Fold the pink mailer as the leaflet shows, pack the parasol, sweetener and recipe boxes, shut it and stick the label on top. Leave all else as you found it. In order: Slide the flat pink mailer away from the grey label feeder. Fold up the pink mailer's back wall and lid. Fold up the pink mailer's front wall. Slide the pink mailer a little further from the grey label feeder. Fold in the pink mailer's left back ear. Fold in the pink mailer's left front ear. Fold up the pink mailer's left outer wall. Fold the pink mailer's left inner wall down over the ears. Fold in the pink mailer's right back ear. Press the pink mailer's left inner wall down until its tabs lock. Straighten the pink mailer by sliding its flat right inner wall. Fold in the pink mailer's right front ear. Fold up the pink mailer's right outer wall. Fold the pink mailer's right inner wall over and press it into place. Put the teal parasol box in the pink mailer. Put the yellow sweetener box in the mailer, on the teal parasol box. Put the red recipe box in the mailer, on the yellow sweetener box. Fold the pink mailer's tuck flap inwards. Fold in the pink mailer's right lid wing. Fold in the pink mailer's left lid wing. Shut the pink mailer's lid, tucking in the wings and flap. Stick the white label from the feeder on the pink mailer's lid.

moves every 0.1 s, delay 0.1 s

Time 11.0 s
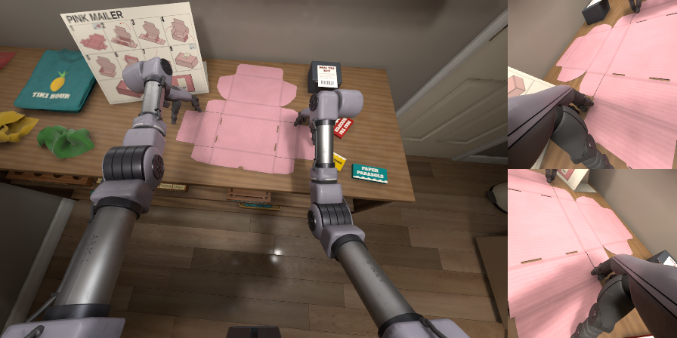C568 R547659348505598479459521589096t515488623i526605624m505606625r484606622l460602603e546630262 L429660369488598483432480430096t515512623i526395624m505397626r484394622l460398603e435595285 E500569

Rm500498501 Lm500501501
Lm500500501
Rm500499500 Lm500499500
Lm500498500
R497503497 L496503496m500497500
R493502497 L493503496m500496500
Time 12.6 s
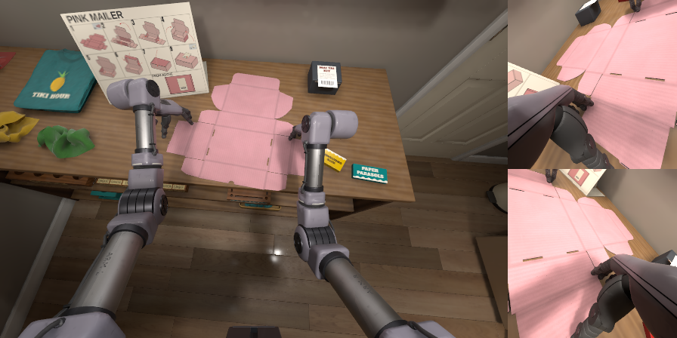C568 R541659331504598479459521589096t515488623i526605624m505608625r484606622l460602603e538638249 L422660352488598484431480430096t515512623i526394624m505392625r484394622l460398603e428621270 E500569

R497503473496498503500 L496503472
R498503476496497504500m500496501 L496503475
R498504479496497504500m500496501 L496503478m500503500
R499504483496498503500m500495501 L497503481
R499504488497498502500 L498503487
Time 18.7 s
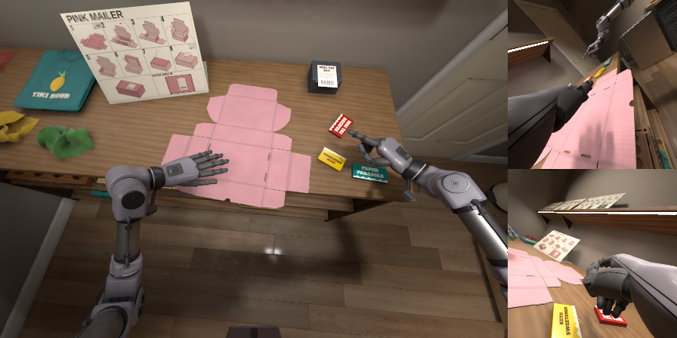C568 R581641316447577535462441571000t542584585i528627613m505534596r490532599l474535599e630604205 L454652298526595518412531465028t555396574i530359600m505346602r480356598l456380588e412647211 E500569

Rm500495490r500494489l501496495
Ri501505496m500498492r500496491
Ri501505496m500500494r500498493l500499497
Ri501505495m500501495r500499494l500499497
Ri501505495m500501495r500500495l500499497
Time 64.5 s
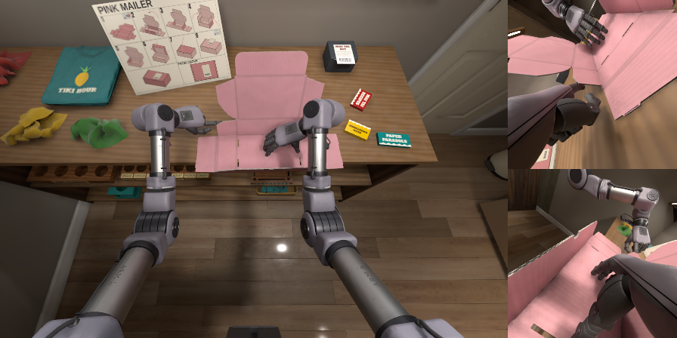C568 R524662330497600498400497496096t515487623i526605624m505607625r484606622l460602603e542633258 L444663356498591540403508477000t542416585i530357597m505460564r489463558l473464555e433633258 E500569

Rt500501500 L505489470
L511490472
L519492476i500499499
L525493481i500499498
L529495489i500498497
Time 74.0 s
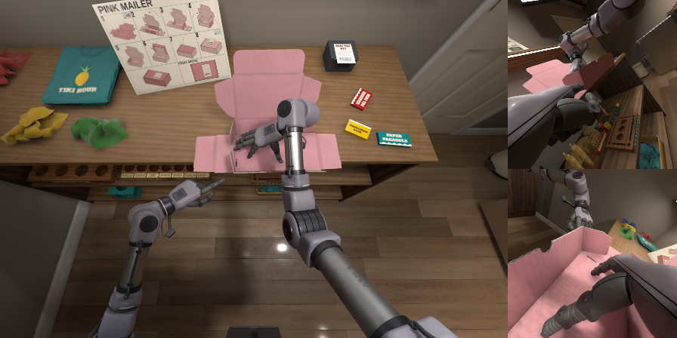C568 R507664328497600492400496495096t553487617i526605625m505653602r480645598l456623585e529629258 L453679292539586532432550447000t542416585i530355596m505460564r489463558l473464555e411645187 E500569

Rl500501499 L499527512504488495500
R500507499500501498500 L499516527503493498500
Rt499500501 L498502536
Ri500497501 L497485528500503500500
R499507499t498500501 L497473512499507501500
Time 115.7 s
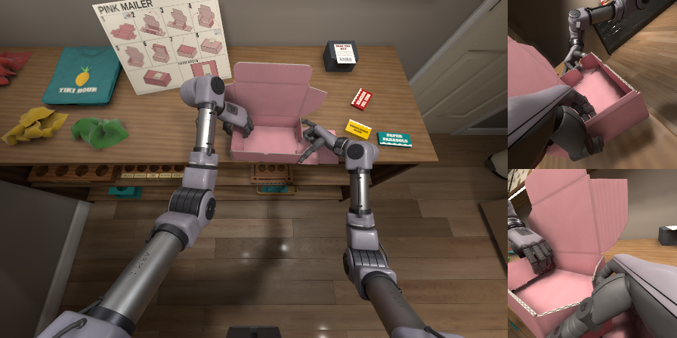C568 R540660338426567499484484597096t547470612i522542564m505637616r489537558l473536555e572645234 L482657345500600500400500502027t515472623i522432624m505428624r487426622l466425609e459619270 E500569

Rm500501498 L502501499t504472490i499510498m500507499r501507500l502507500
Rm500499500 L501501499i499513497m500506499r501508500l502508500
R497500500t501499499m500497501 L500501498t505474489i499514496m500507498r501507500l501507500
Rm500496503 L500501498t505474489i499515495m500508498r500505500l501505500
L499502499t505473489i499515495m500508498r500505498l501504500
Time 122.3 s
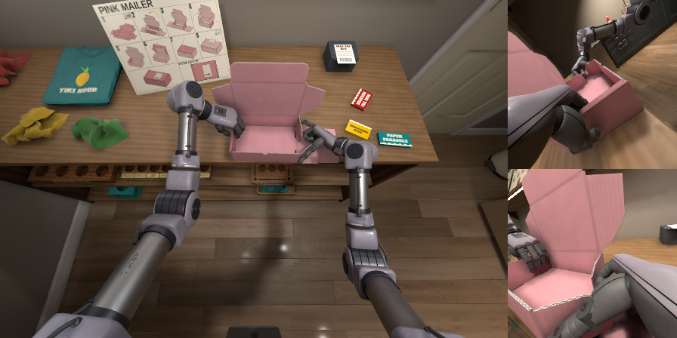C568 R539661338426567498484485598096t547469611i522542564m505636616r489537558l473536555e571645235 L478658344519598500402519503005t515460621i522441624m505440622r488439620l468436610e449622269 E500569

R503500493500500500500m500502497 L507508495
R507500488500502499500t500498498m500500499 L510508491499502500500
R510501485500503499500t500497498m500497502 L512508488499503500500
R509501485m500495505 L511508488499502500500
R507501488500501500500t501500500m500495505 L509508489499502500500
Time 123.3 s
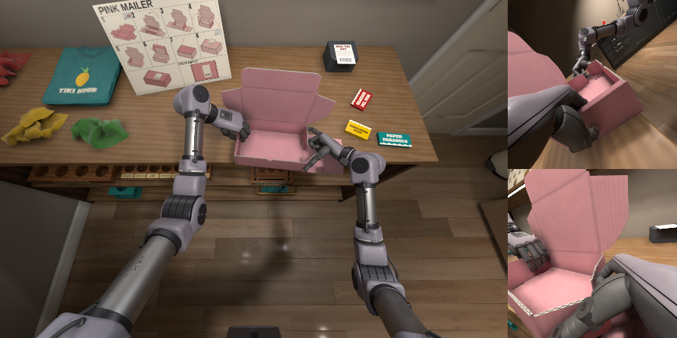C568 R544661330426567502489484598096t547467609i522542564m505636617r489537558l473536555e577646225 L483658340519598499402519508003t515458621i522440624m505439624r488437621l468435609e453625267 E500569

R501500498
R511495495
R522489491 Lt505478489m500506498r500503499
R526483487t500502502m500503498
R521479486500499500500t500502501m500505496 L501508496
R512481489503494496500t500500501m500503498
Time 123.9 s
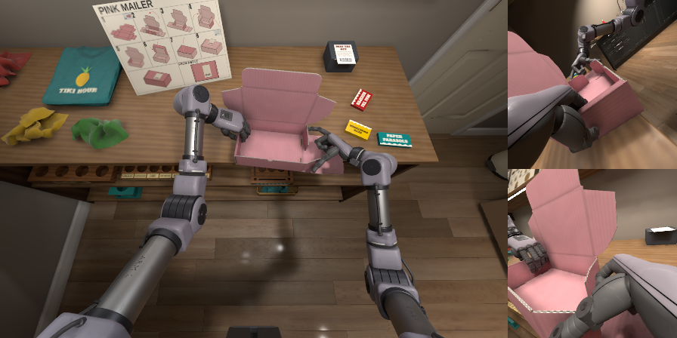C568 R551657327426567502488485598096t547467610i522542564m505634617r489537558l473536555e586644222 L483658340519598499402519508003t515458621i522440624m505439624r488437621l468435609e453624267 E500569

R503485492506488492500t500499499
R498486495507485490500m500499501
R497486495507484490500
R497487496508484491500
R495487497508484491500
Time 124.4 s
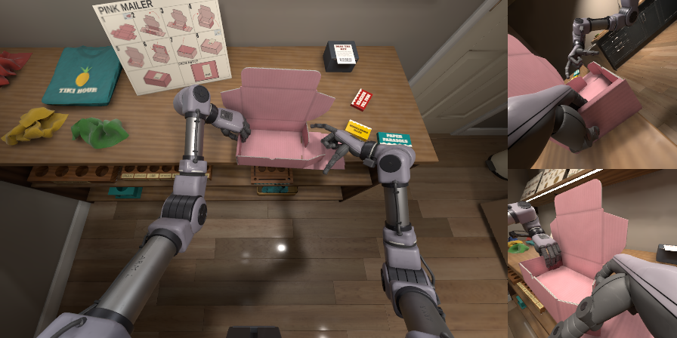C568 R553648323436576495467478592096t547468610i522542564m505637616r489537558l473536555e593640225 L483658340519598499402519507003t516457621i522440624m505439624r488438621l468436609e453625267 E500569

R494488499508484491500
R492489499508484492500 Li499514494m500506497l500502500
R491489500508484492500
R490489501508483492500
R488489503508483493500
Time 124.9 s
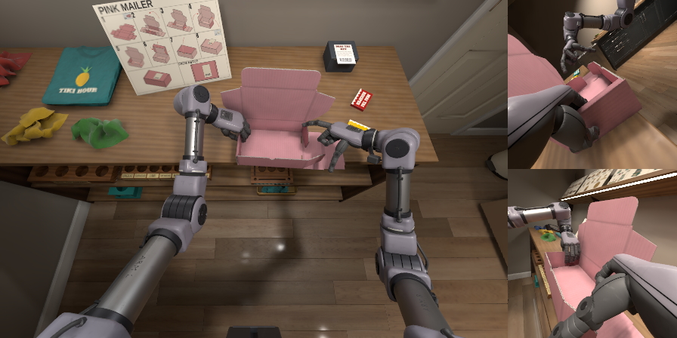C568 R550643323451587491439473574096t547468610i522542564m505637616r489537558l473536555e589638235 L483658340519598499402519507003t515457621i522440624m505439623r488438621l468436609e453625267 E500569

R487490504508483493500
R485491504508484493500
R485491505509484494500
R484491506509483494500
R484491507509483494500
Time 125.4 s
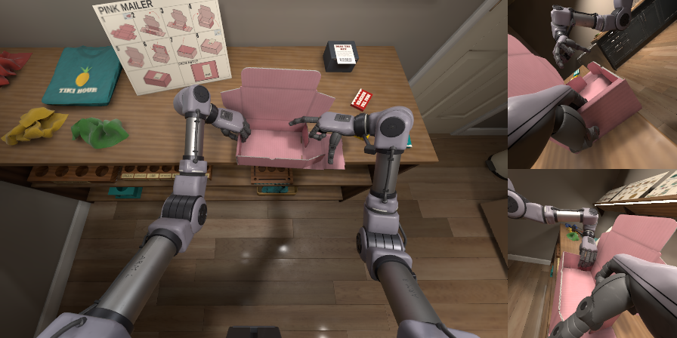C568 R543637326464593493417472548096t547468610i522542564m505637616r489537558l473536555e578636248 L483658340519598499402519507003t516457621i522439624m505439623r488438621l468436610e453625267 E500569

R483491507508483494500
R485492506507485495500
R490494504505490497500
hold
hold
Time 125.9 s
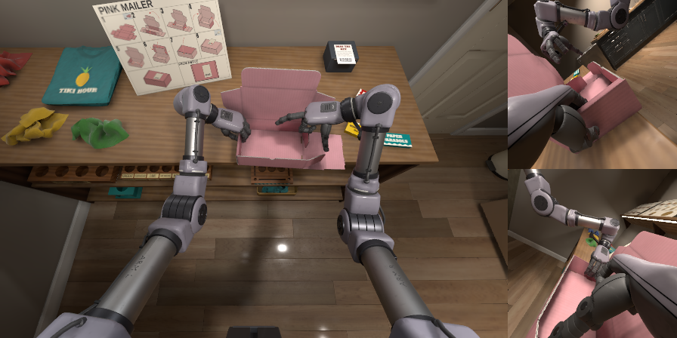C568 R536633329474597498405475520096t547468610i522542564m505637616r489537558l473536555e566631259 L483658340519598499402519508003t516457621i522439624m505439623r488438621l468436610e453625266 E500569

hold
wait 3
R502501499 Lt504480490l500503499
hold
hold
Ll500501500
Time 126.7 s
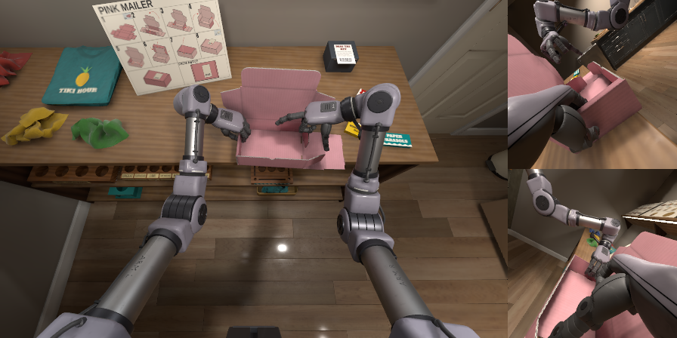C568 R536633330474597498405475519096t547468610i522542564m505637616r489537558l473536555e566631259 L483658340519598499402519508003t516457621i522440624m505439623r488438621l469437609e453625267 E500569

hold
Rt504504501i500499504
Rt527532502i499503528m500503498r500498507l500499501
Rt541577489i502538553m500508494r500504535l501498514
Rt521610470i508591535m500512490r497545561l497519544
Rt487599465i509595502m500513489r492602535l487566542
Rt471559477r491596504l483582516
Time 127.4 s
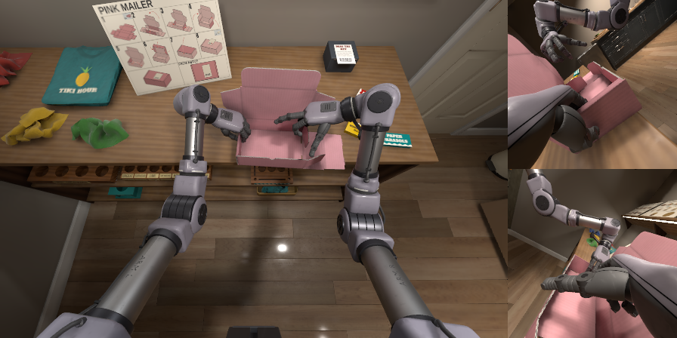C568 R536633330474597498405475519057t591541599i524582620m505645610r489543599l474535575e566631259 L483658340519598499402519507003t516457621i522440624m505439623r488438621l468436609e453625267 E500569

Rt476523492r495554482l487560490
Rt490506499i500499500m500499500
Rt496493507i497477519m500477517r501493505l499503497
Rt492479513i494446528m500430521r504454516l504480511
Rt481466512i492426521m500401488r508414495l513440506
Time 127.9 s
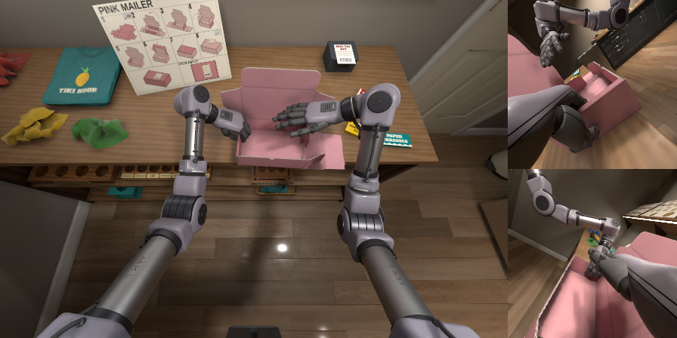C568 R536633330474597498405475519027t561599578i529634607m505647608r481635606l457616591e566631259 L483658340519598499402519507003t516457621i522439624m505439623r488438621l468436609e453625267 E500569

Rt469458502i493432505m500421458r506418457l515428480
Rt470464493i496458496m500464457r503454451l510448460
Rt482479493i498483496
Rt492492496m500498493r500499492
Rt498498498i500498499m500500495r500500495l500499494
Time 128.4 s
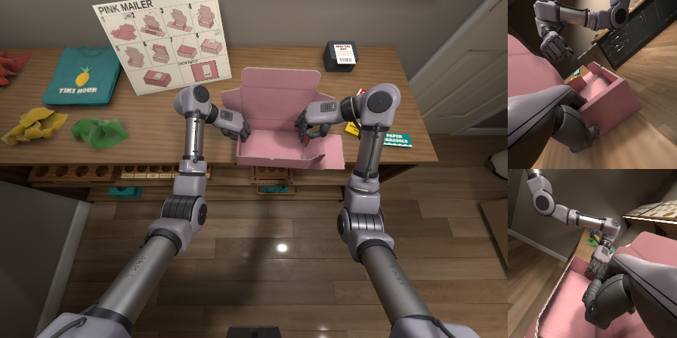C568 R536633330474597498405475519000t525547583i521550625m505544579r489540572l473537567e566631259 L483658340519598499402519507003t516457621i522439624m505439623r488438621l468436609e453625267 E500569

R489500498501498502500t497498498i500497499r500501495l500500496
R471500497502495506500l500501496
R473500497r500500499l500501498
R489501498500498502500
Ri500501500
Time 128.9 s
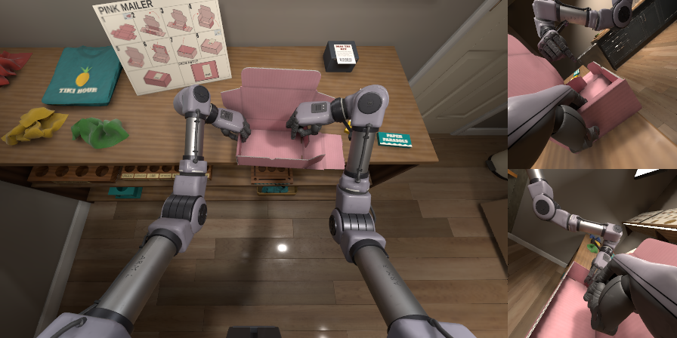C568 R528633329469595498406470515000t521545580i520545624m505544575r489540566l473538559e561632259 L483658340519598499402519507003t516457621i522439624m505439623r488438621l468436609e453625267 E500569

R501500499500500501500
Ri500500501
Ri500499500
L500501499500500500500
Ri500500501
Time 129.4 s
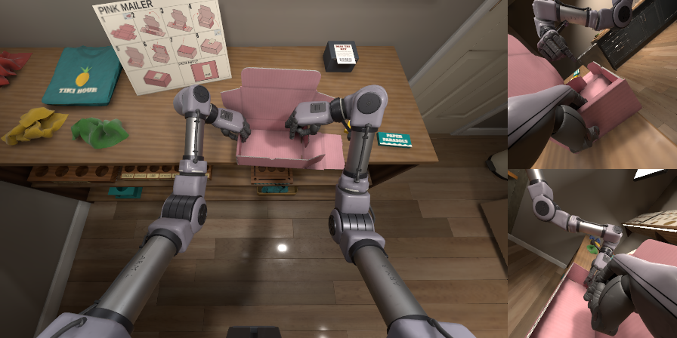C568 R528633329468595498406469514000t521545580i520546624m505544575r489540566l473538559e561632259 L483658340519598499402519507003t516457621i522439624m505439623r488438621l468436609e453625267 E500569

Ri500502501
L500501499t503479490i499516494m500508497l500502500
hold
hold
R511500501499502497500 L499504499
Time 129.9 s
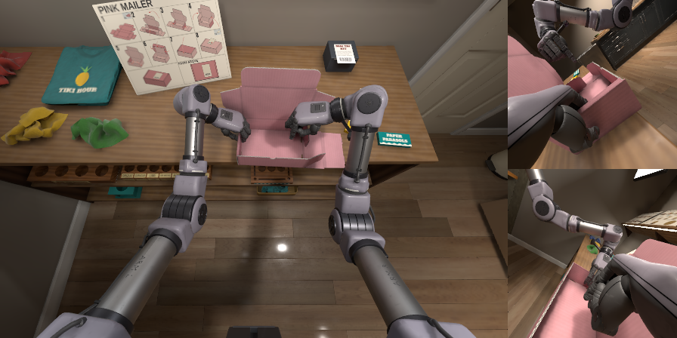C568 R528633329468595498406469514000t521544580i520547625m505544575r489540566l473538559e561632259 L483658340519598499402519508003t516458621i522439624m505439623r488438621l469437610e453624267 E500569

R526501502498504494500 L499507498499500500500
R512501501499502498500 L499508497
R479500499501496505500
R454500497503493510500
R449500496503492511500
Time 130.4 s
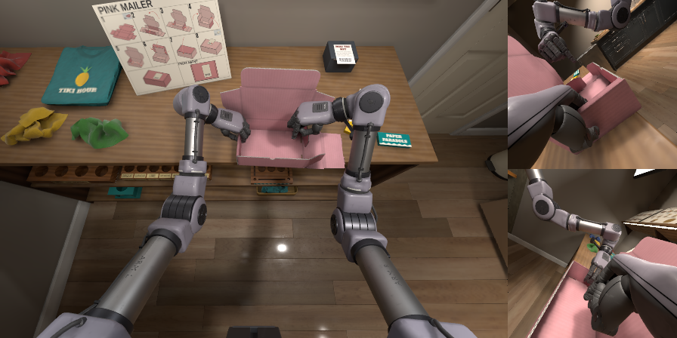C568 R527633329468595498406468514000t521544580i520547625m505544575r489540566l473538559e562632259 L483658340520598499402520508003t515457621i522439624m505439623r488438621l469437610e453625266 E500569

R450500495503492511500
R450500496503492511500
R451503497503493510500
R450507497502495508500
R454514496501497505500
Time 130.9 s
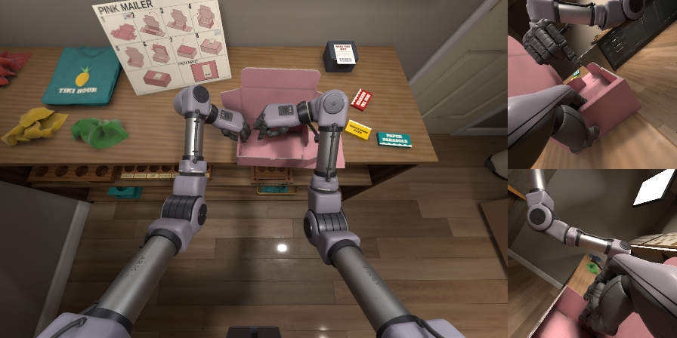C568 R500633328451587497413451499000t521544580i520547625m505544575r489540566l473538559e544632258 L483658340520598499402520508003t516457621i522439624m505439623r488438621l469437610e453625266 E500569

R456522496
R470523497
R487518498500500500500
R499513499
R501510499
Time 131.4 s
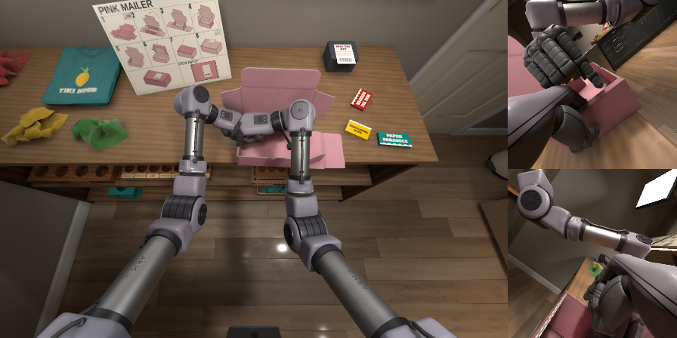C568 R485642327448586496415448497000t521544580i520547625m505544575r489540566l473538559e530632255 L483658340520598499402520508003t515457621i522439624m505439623r488438621l469437610e453625266 E500569

R501509499
R502512499
R503514499
R503515499 Lt503481491i499518493m500509497l500503499
R503517499
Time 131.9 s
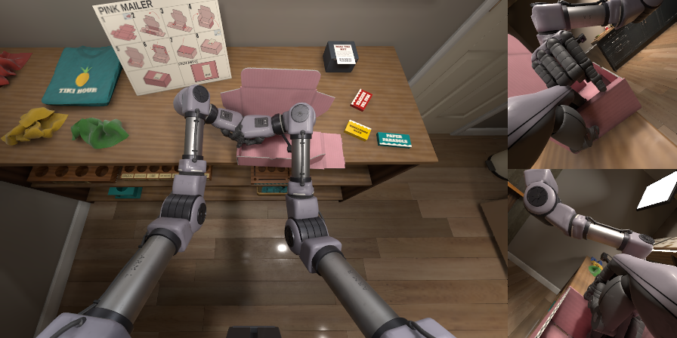C568 R485644327447585499415448495000t521544580i521549625m505544575r489541566l473538559e531633254 L483658340520598498402520508003t516457620i522439624m505439623r488438621l469437610e453624267 E500569

R503519499i500497499
R503519498 Ll500501500
Rr500498499
R502518498 L500506496
Ri499493498
Ri499492497
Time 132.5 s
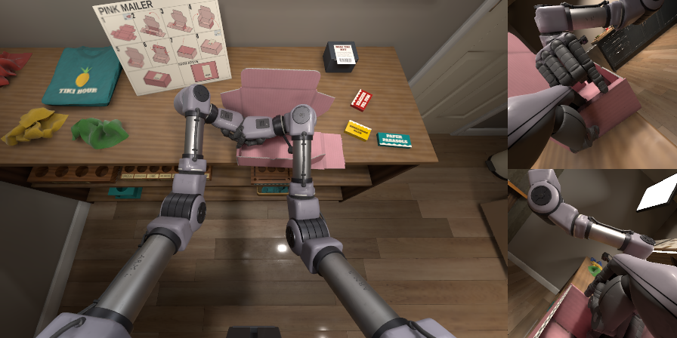C568 R486645327447585500416447495000t521544580i521553626m505544575r489540567l473538559e532634253 L483658340520598497402520507003t516456620i522439624m505438624r488438621l468436609e453624267 E500569

hold
Rr500498498 Lt502483493i499516494m500509497l500502500
Ri499490497 Lt501492498i499508498m500504499r500501500l500501500
Ri499489496 Lt500501500i500500501m500501500r500499500l500499500
Ri499488496 Li500499500m500499500
Lr500499500l500499500
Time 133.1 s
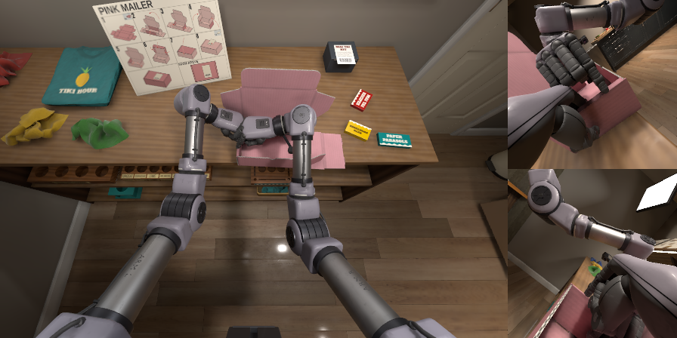C568 R486645327447585499416447495000t521544580i521554627m505544575r489539566l473538559e532634253 L483659340519598496402520507005t516457621i522438625m505438624r488437621l468436610e453624267 E500569

Ri499486495r500500499 Lt500500499i500500499m500499499r500499500l500499500
Ri499484494 Lt500501500i500499500m500498500r500498500l500498500
Ri499484494 Lt500508501i501494500m500494500r500495500l499495500
Ri499483494 Lt499519503i501489500m500489501r499491500l498492500
Ri498482493 Lt499519503i501486500m500490501r499491501l498492500
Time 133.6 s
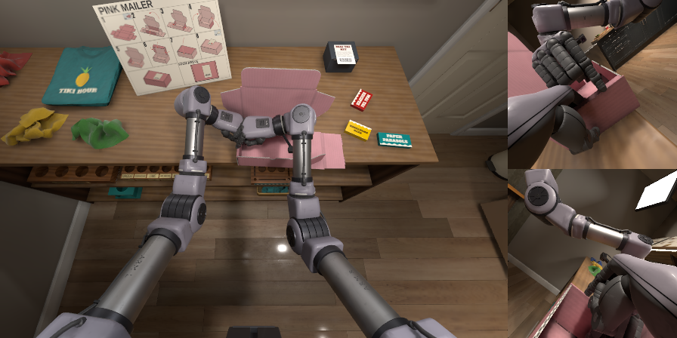C568 R486646328446584498416446496000t521544580i521555627m505544575r489539564l473538559e532633254 L483660340519598497402520507012t516461621i522434625m505434624r488434621l468433610e453624267 E500569

Ri498481493r500501501 Li501491500
Ri498480492 Lt500506501i500498500r500497500
Ri498479491 Li500503501r500498500
R502517497i498479491r500501502 Li500504500r500499500
R501517497i498478490 Li500503500r500501500
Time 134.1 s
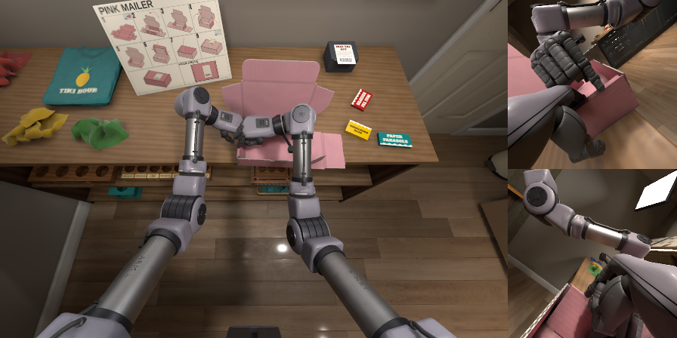C568 R485645328446584498416446496000t521544580i521552626m505544575r489539565l473538559e532633254 L483660340520598498402520507042t515480624i523423625m505424625r487424622l466425610e453625266 E500569

R502517497i498478489r500501502
R504518497i498479490 Lm500501500r500502500
Ri498479489 Li500502500m500502500r500501500
R506518497i498478489
hold
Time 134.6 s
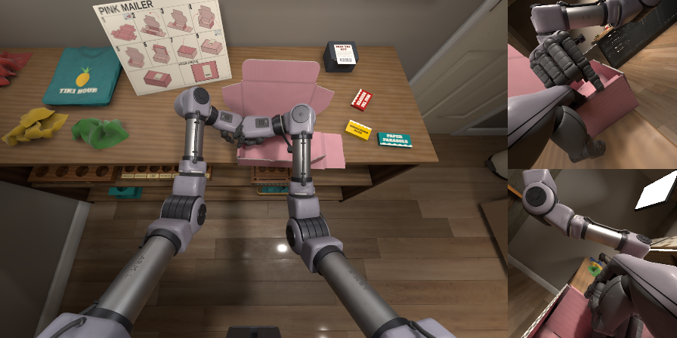C568 R485645328446584498416446496000t521544580i521550625m505544575r489540566l473538559e532633254 L483660340520598498402520507041t515480624i523425625m505425625r487425622l466425610e453625266 E500569

Ri498476488 Li500502500
Li500503500
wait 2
R503503497
R503489498i498476488 Lm500502500
R511479499i498478488r500499500
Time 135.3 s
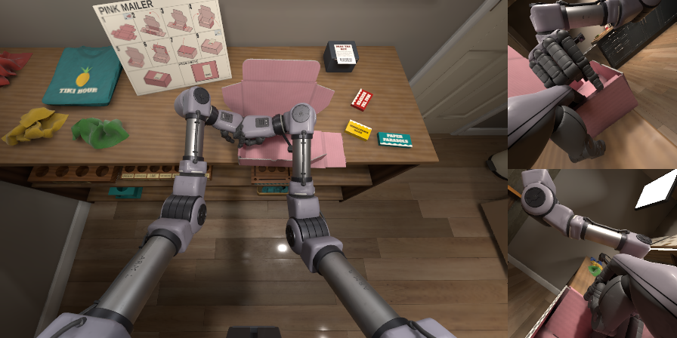C568 R485644327447585497415447497000t521544580i520543623m505544575r489541567l473538559e532633254 L483660340520598498402520507041t515480624i523424626m505424625r487425622l466425610e453625266 E500569

R519471502500500499500i499485491 Li500504499
R525473502i500503502r500500499 Lm500499500
R527476502i501508504 Lm500499500
R517487501i501509504 Li500501500
Li500499500
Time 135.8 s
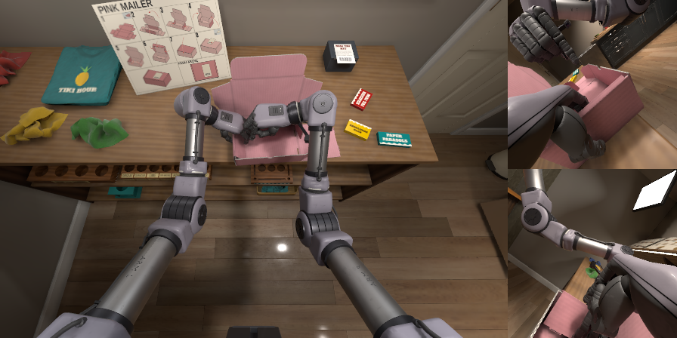C568 R496632328449586497414449497000t521543580i520543623m505544575r489540566l473538559e538632258 L483660340519598499402519507039t515481624i523428625m505426625r487425622l466425610e453625266 E500569

hold
R500501500i500501500
hold
hold
R517499502500502493500 L501501500500500504500i500499500r500501500
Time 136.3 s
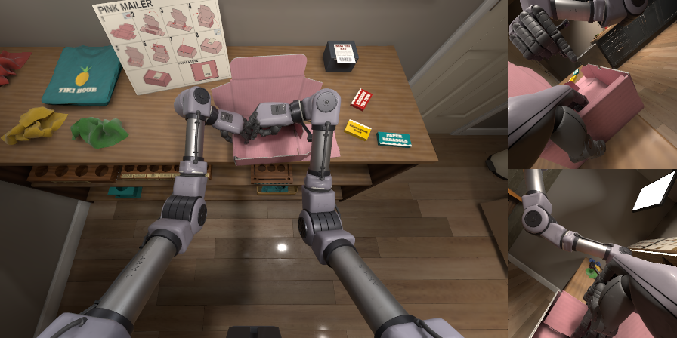C568 R497631328449586497414449497000t521544580i520545624m505544575r489540566l473538559e540631259 L483660340519598499402519507040t515481624i523426625m505426625r487425622l466425610e453625266 E500569

R534497503501504487500 L502500500500500507500t500496500m500504500r500504500l501503500
R543496505501506484500 L504500500501500509500t500495500m500505500r500505500l501504500
R542498505501506485500 L503500500501500509500t500499500i500499500m500505500r500505500l501504500
R542500505501506487500 L501500500501500509500t500495499i500502500m500501500l501504500
R544502507502506489500 L502499500500500508500t501482496i499509499m500503499
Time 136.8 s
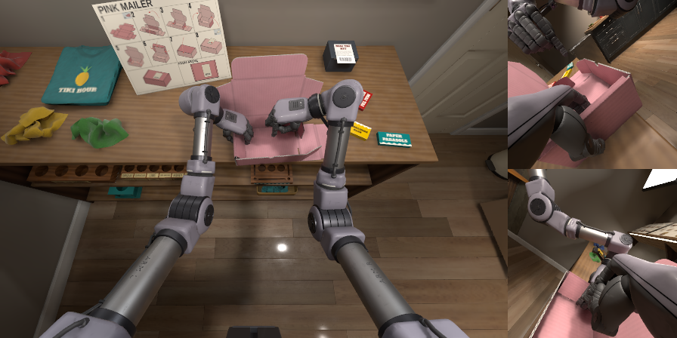C568 R515630330469595501405469504000t521544580i520545624m505544575r489540566l473538559e546630261 L483660340507600500400507507036t515479624i523425625m505430625r487431622l467429610e458624266 E500569

R544505510502505491500 L502500500500500506500t503470490i499515497m500507497
R543508513501503491500 Lt503470489i499516496m500508497
R541511515501502491500 Lt502480492i499516495m500508498
R539511514501502492500 Lt501490497i499516495m500507499r500504500l501504500
R524507508501501495500 Lt501489496i499518495m500507499r501507500l501506500
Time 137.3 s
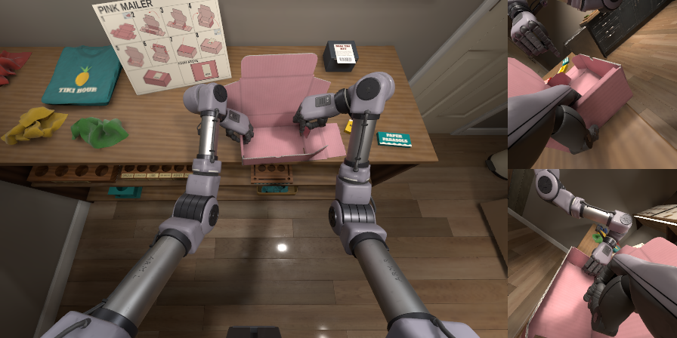C568 R540635337486599506402486511000t521544580i520545624m505544575r489540566l473538559e562627264 L484660340500600500400500507004t516457619i522436623m505438623r487432622l468432610e461623266 E500569

R509503503 Lt501486494m500507498r501507500l501506500
R500501500500500499500 L499501499t502483493i499517494m500507498r500505500l501505500
L499502500m500507498r500503500
L500503500t502482492i499517493m500508497r500503500l501503500
L500503500t502481492i499518493
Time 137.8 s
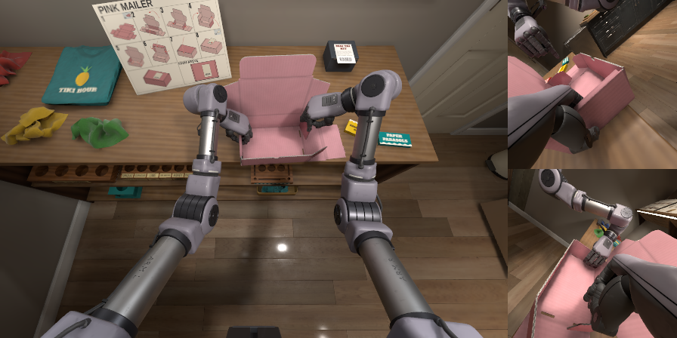C568 R543635338488599506401488511000t521544580i520545624m505544575r489540566l473538559e563626265 L483660340500600500400500507004t516458621i522438624m505440624r488440622l469439610e461623266 E500569

hold
Lm500509496r500502500l500501500
hold
Lt502480491i499519493m500510496r500505498l500501500
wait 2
R499500501
L500499501
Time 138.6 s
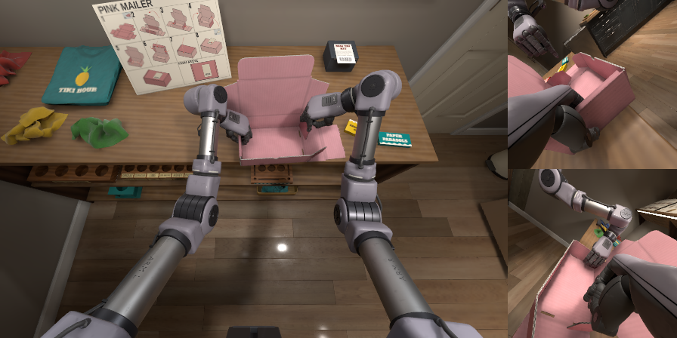C568 R543636338488599506401488511000t521544580i520545624m505544575r489540566l473538559e563626265 L483661340500600500400500507003t515459622i522440625m505441624r488443621l470442610e461623266 E500569

R499499501
hold
hold
hold
Rt500501502i500505501 Lt502479491m500510495
Rt499499516i502519505m500501511r500499505l500499501
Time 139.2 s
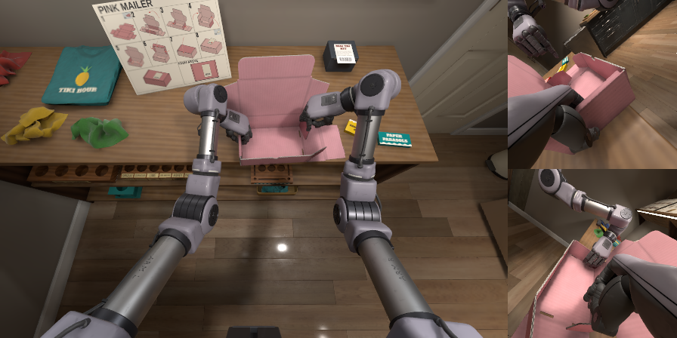C568 R542635338488599506401488511000t521544580i520545624m505544575r489540566l473538559e563626265 L483661340500600500400500507003t515459622i522440625m505441624r488443621l470442610e461623267 E500569

Rt497482538i504540505m500512532r500501524l501497514
Rt495454540i505549501m500541546r499527550l499510539
Rt496450525i504542496m500554537r496554549l492543546
Rt498463506m500543516r495562527l487563527
Rt499483498i501512497m500525502r497534506l490548505 Lt501480491i499517493m500511494
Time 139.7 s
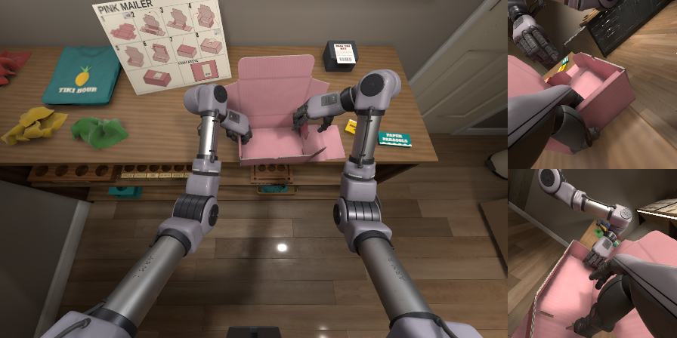C568 R542635338488599506401488511080t515498625i525597627m505589626r486578622l469563608e563626265 L483661340500600500400500507003t515459622i522440625m505441624r488443621l470442610e461623267 E500569

Rm500512499r498516498l495524494
Rr499507498l498509496
hold
R501503504500499499500t500503501i500495501m500495500r500498499l500499500
R504507510499497499500t500506501i499491501m500491500r501492500l501495503
